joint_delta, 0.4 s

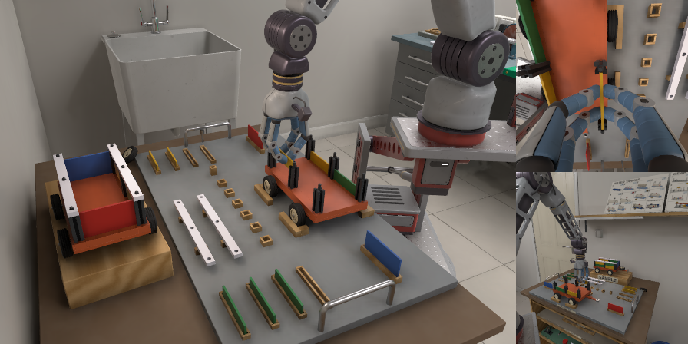R joints 61 26 117 -3 36 3, 504 -423 129, -3 -2 -100, 48 -87 0, 0, tips 18 -7 146, 18 7 146, -18 7 145, -18 -7 145. Torso joints 416. Base. Camera 1342 -412 546, -87 -7 -48, -8 100 1

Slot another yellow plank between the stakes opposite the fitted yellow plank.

R510538506532458465500t500503499i500495499m500496499r500504499 B500500500
